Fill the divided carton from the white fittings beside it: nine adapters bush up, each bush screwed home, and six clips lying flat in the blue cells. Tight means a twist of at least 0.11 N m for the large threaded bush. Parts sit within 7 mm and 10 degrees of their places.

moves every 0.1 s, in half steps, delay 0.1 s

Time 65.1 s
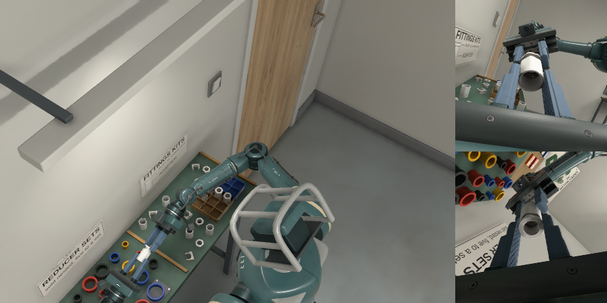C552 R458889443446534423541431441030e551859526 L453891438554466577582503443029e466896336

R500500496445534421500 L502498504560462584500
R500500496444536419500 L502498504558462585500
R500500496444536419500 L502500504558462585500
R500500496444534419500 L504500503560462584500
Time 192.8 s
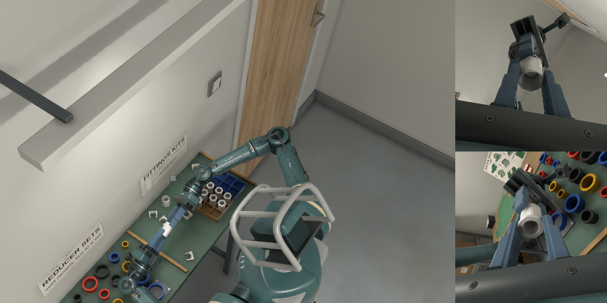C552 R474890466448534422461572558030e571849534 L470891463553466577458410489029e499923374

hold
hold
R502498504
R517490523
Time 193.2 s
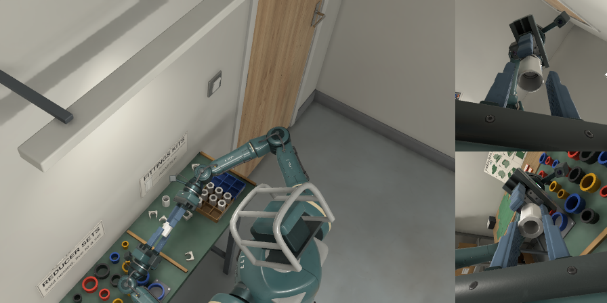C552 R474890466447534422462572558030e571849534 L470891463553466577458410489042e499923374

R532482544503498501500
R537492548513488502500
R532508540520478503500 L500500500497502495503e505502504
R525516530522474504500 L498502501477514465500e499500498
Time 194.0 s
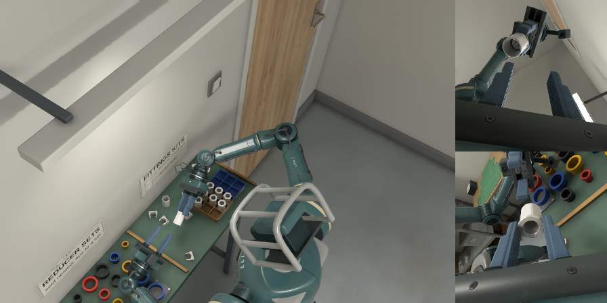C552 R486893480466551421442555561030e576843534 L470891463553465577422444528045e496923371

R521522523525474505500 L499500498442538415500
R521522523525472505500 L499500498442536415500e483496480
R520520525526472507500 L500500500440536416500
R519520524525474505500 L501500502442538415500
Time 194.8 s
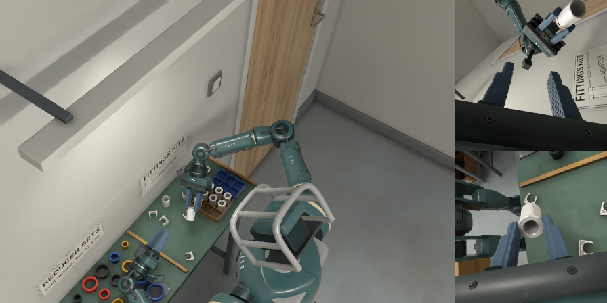C552 R495902491490577437416527546030e572839533 L470891463553465577473580554045e486919361

R518520526525474505500e495480496 L502500499442538415500
R519520528525472505500 L500500500441538414500
R519520528525472505500 L500502500439538415500
R518520526525474505500 L499500498440538416500
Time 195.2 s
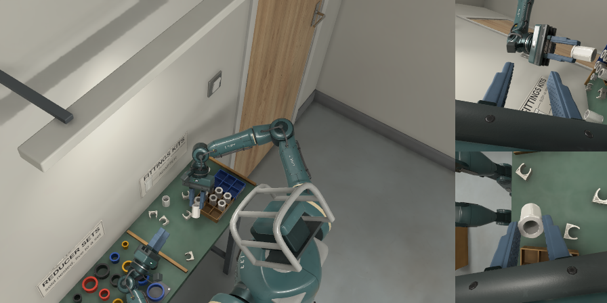C552 R499907497498588452406515532030e571835532 L470891463553466577542590511045e479914356

R518520526526474507500 L499500498442536415500
R518520529526474507500 L500500500442536415500e477480487
R518518529523474506500 L502500499442538415500
R518518529525472505500 L500500500440538416500
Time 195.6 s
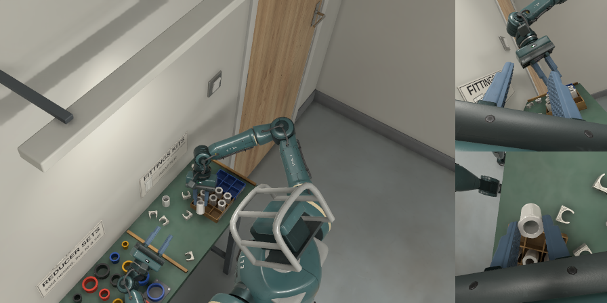C552 R503911503502595470401506514030e572833532 L470891463553465577583542462045e474910353

R517518527525472505500 L500502500440538416500
R515518528525474505500 L500500500443536417500
R516518530525474505500e514508504 L500500500442536415500
R513514525522476507500e516512505 L500500500442538415500
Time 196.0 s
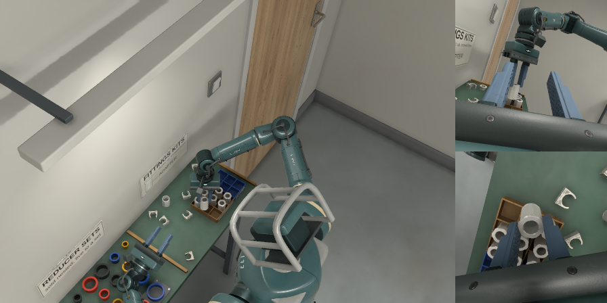C552 R507915510502599489400501494030e574833532 L470891463553466578570466437045e467903350

R510512519516482505500e511506503 L500500500445536422500
R507506512510490502500 L500500500466522452500
L499500498489508483500
hold
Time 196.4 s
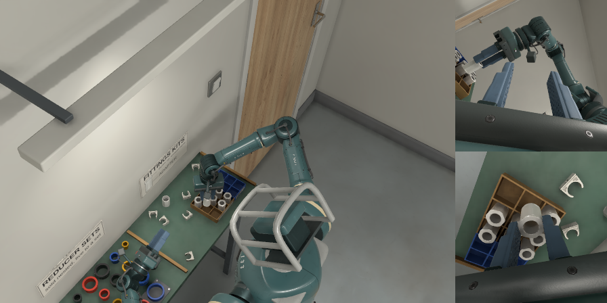C552 R509917513500600500402500483030e576834533 L470891463553466577532423444045e464899350

R499500498500500500500 L500498500500500500500
hold
hold
R502516499501500502500
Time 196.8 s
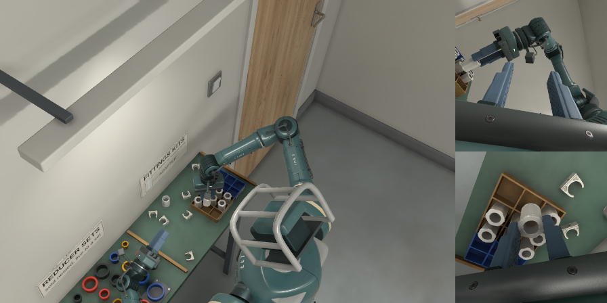C552 R509917513500600500402500483030e575834533 L470891463553466577531423444045e464899350

R504532500503498501500e500522504
R505546502503498501500e498534505
R501550502503500501500e493532504
R500548500 L500500500
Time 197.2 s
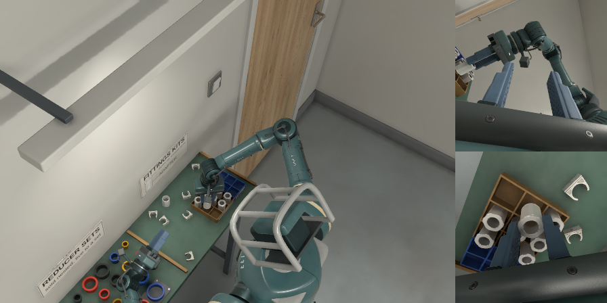C552 R509925513499600501402500482030e575839534 L470891463553466577531423444045e464900350

R500538500
R500524500
R500512500500500500510
R500504500500500500509
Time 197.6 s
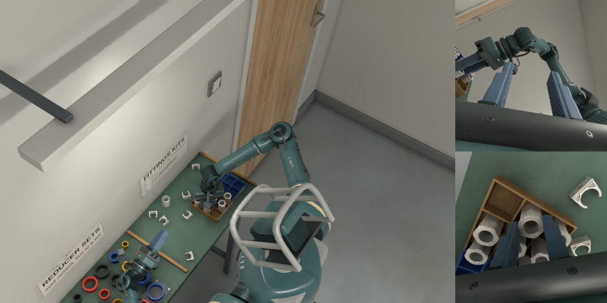C552 R509932513499600502402499482030e573842534 L470891463553466577531423444045e464900350

R500500500
R500498500
hold
hold
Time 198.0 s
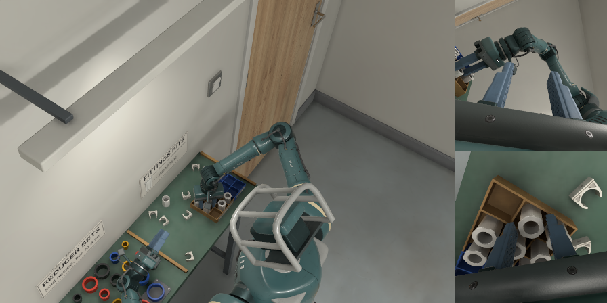C552 R509932513499600502402499482039e573842534 L470891463553466577531423444045e464900350

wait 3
R494470501503498501500 L500500500475516466500
R480442504505498502500 L500500500451532429500
R443450512514498504500 L499500498442536415500
R409474516522498504500 L500502500445534422500
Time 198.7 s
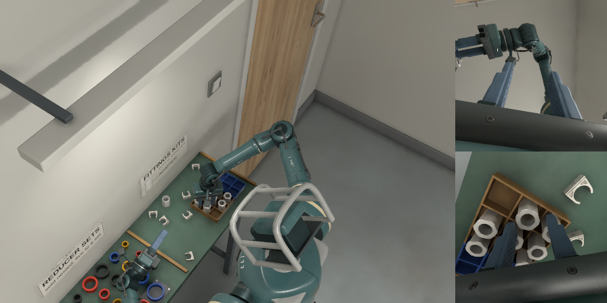C552 R506924514498600505402499481039e570839533 L470891463553465577494407462045e461895349

R400494508530496505500 L498500501466522452500
R401504500533494507500e398492457 L497500499487508484500
R405510505533496507500 L502500499
R408514515528496506500
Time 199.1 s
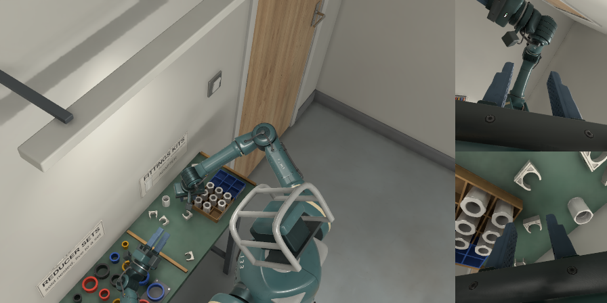C552 R484923516493596527403500477039e548837524 L470891463553466577463408485045e459893350

R417518523518496504500
R432514529510498502500
R463508520
R489504506501500502500
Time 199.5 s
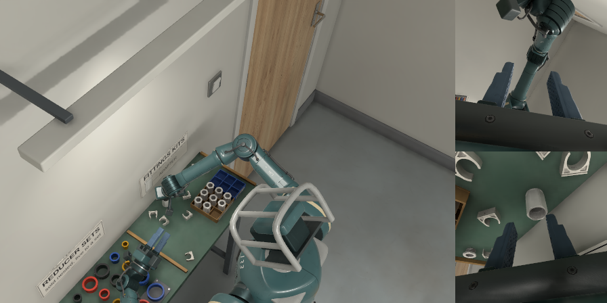C552 R468926520492592538403501476039e538843517 L470891463553466577464408485045e459893350

hold
R501500502
hold
hold
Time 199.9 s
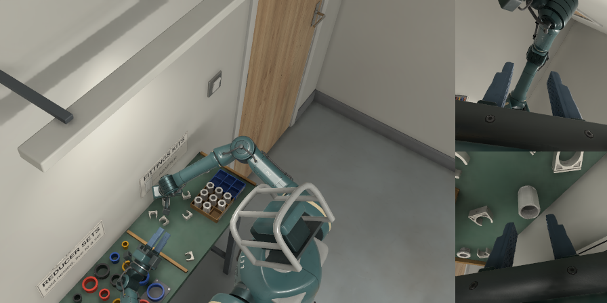C552 R467927521491592538403500476039e538843517 L470891463553466577464408485045e459893350

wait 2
R499500503
hold
R500500500
hold
R500510500
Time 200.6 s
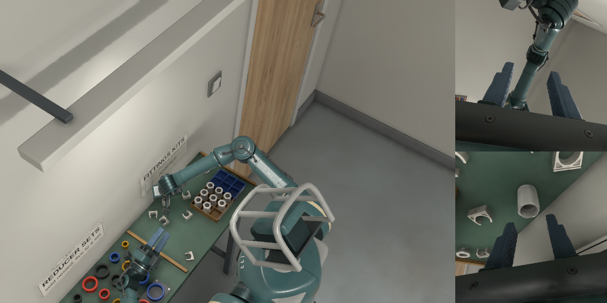C552 R467927521491592538403500476039e538843517 L470891463553466577464408485045e459893350

R500528500500498500500
R502540499
R502544499
R501534497500498500486
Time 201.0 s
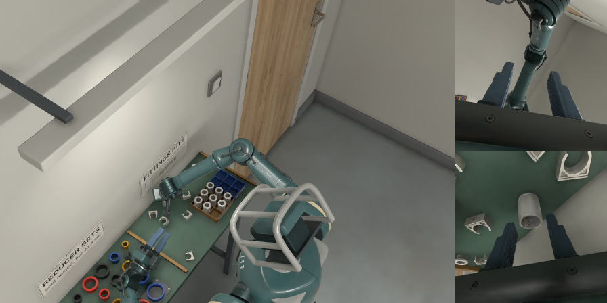C552 R467934521491592538403500475039e537847517 L470891463553466577464408485045e459893350

hold
R500500500
hold
hold
R500500500500500500495
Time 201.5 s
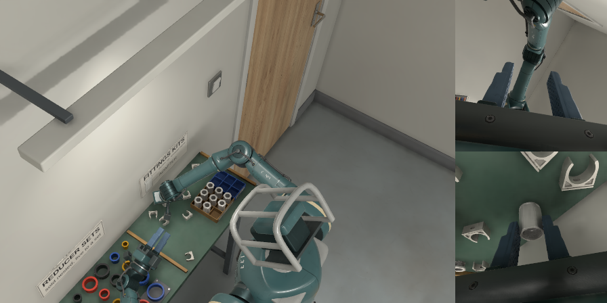C552 R467936521490592538403500474029e536848516 L470891463553466577464408485045e459893350

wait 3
R501470497498500501500
R503440492496500505500
R506430477487500509500e531452520
R509440461476500515500
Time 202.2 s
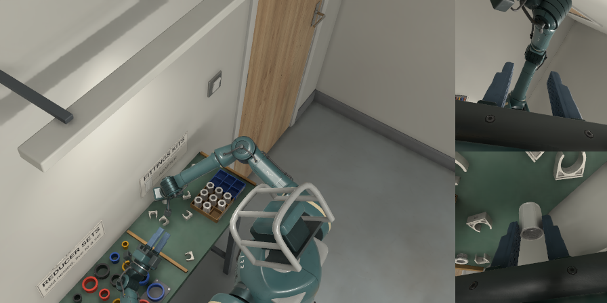C552 R468926518487593533403495474029e540841519 L470891463553466577464408485045e459893350

R511452451472500519500
R511460449470500520500
R511464449470500520500
R510464450468500521500
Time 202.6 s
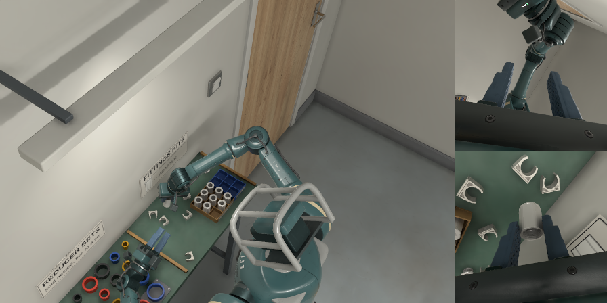C552 R471916507472595512406475478029e552838526 L470891463554466577464408485045e459893350

R510464450468500521500
R512462451470500520500
R512462451470500520500
R510462450470500520500
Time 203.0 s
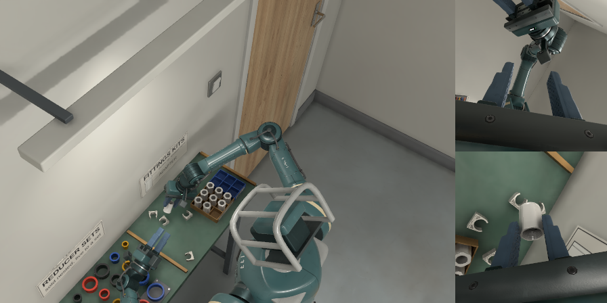C552 R473907496457590491411456486029e563839531 L470891463554466577464408485045e459893350

R511460449470500520500
R512460451470500520500e542508512
R512460451470500520500e539508509
R511458449468500521500e541514510
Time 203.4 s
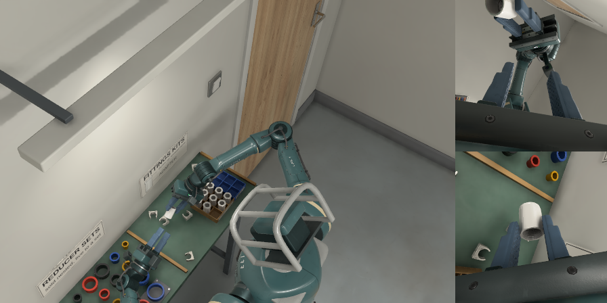C552 R476898485444578472419441498029e573841534 L470891463554466577464408485045e459893350

R512458451470500520500e539520509
R511460453470498520500e532514506
R512464458474498518500e527512504
R509470466479500516500
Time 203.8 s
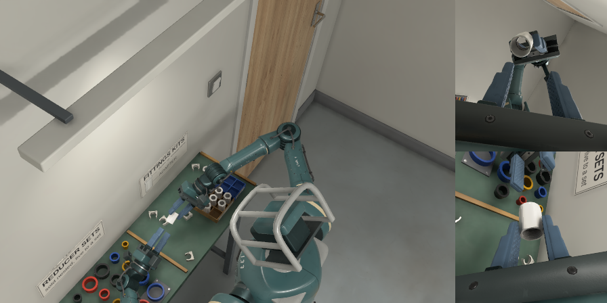C552 R478889475434561456429431512029e580844535 L470891463553466577464408485045e459893350

R506482481489500508500
hold
hold
R498500501500500500500
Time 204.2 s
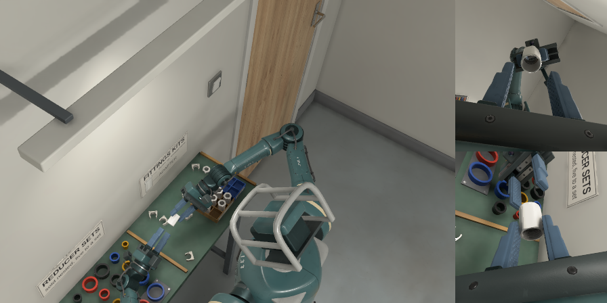C552 R479887472431556453432429516029e582845535 L470891463553466577464408485045e459893350

R498502496
R488508481
R478516467
R472518460
R476516463 L500500500500500500480
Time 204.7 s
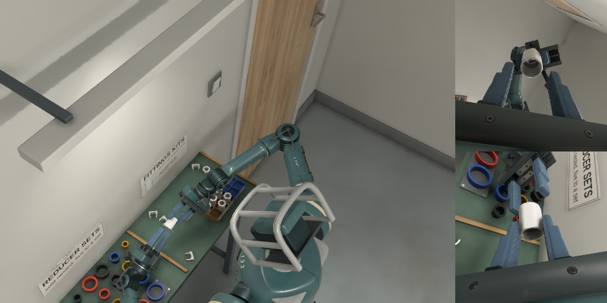C552 R476889467431556453431429516029e574846534 L470891463553466577464408485045e459893350

R487508480 L500500500
hold
hold
hold
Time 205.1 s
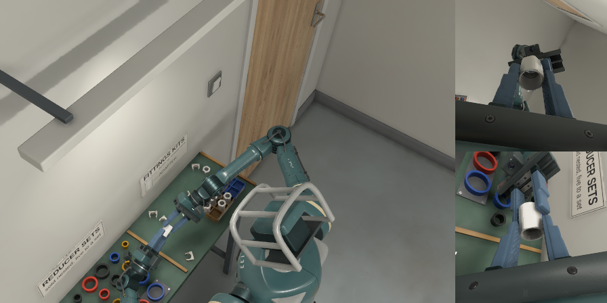C552 R473891464431556453432429516029e571847534 L470891463554466577464408485030e459893350

hold
L500500500500500500495
hold
hold
R500500500500500500512
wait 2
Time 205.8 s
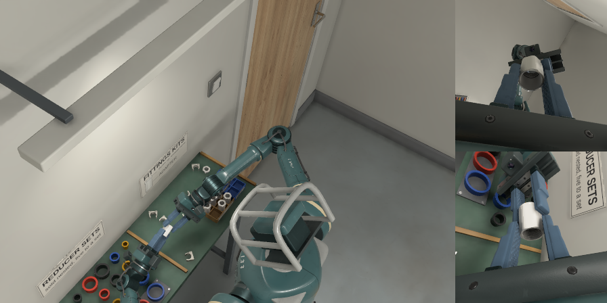C552 R473891464431556453432429516038e571847534 L470891463554466577464408485029e459893350

hold
R504498507
R513492520e525486505
R519486528e538482507
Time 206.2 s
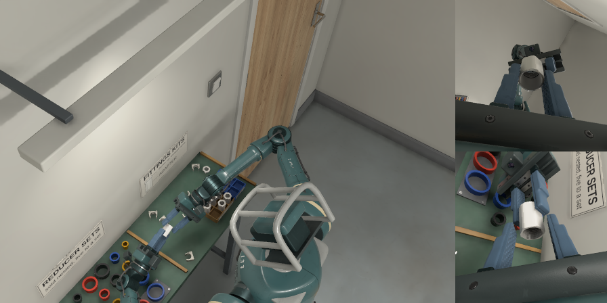C552 R474891465431556453432429516041e573846534 L470891463554466577464408485029e459893350

R523486531e542488507
R517490523517486511500
R508496511546462532500
R501500502566446544500
